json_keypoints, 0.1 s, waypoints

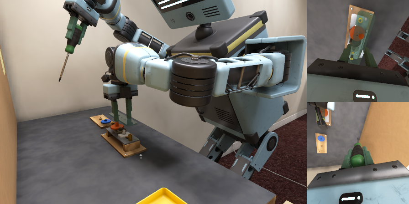R 614 -84 376, 40 12 -91, 69 61 39, 29. L 488 6 101, 0 0 -100, -99 -17 0, 39. Base. Camera 658 641 322, -41 -88 -25, -91 42 -2
{"right": {"points": [565.8, -98.6, 484.7, 597.5, -98.6, 366.4, 631.1, -68.8, 385.4]}, "left": {"points": [488.0, 5.4, 221.4, 458.6, 0.8, 101.4, 516.9, 10.9, 101.4]}, "base": [0.0, 0.0, 0.000]}

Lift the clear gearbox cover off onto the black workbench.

{"right": {"points": [566.3, -99.0, 484.6, 606.8, -90.1, 371.5, 621.1, -77.5, 379.5]}, "left": {"points": [456.7, -21.4, 221.4, 446.4, -22.7, 101.4, 466.1, -19.2, 101.4]}, "base": [-0.5, -0.4, 0.000]}
